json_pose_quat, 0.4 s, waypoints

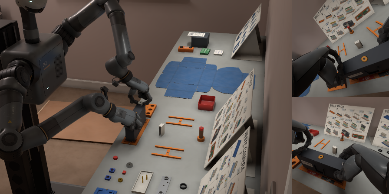R 511 -93 920, 2 50 -86, 100 -2 1, 34, tips 17 20 124, 26 71 125, 6 71 124, -14 43 56. L 514 61 937, -1 7 -100, -98 -22 -1, 9, tips 17 -28 108, 25 -62 109, 6 -45 63, -14 -43 57. Base. Camera 929 -1412 1789, -23 85 -47, 97 24 -3
{"right": {"position": [0.511, -0.093, 0.920], "rotation": [0.181, -0.690, -0.675, -0.189], "gripper": 0.034, "thumb": [0.017, 0.020, 0.124], "index": [0.026, 0.071, 0.125], "middle": [0.006, 0.071, 0.124], "ring": [-0.014, 0.043, 0.056]}, "left": {"position": [0.514, 0.061, 0.937], "rotation": [0.026, -0.779, 0.626, 0.026], "gripper": 0.009, "thumb": [0.017, -0.028, 0.108], "index": [0.025, -0.062, 0.109], "middle": [0.006, -0.045, 0.063], "ring": [-0.014, -0.043, 0.057]}, "base": [0.000, 0.000, 0.000]}

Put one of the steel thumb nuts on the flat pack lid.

{"right": {"position": [0.510, -0.093, 0.918], "rotation": [0.178, -0.691, -0.674, -0.190], "gripper": 0.019, "thumb": [0.021, 0.053, 0.113], "index": [0.025, 0.054, 0.120], "middle": [0.006, 0.055, 0.119], "ring": [-0.013, 0.042, 0.057]}, "left": {"position": [0.514, 0.061, 0.938], "rotation": [0.022, -0.780, 0.626, 0.022], "gripper": 0.008, "thumb": [0.018, -0.028, 0.108], "middle": [0.006, -0.045, 0.064], "ring": [-0.013, -0.043, 0.057]}}
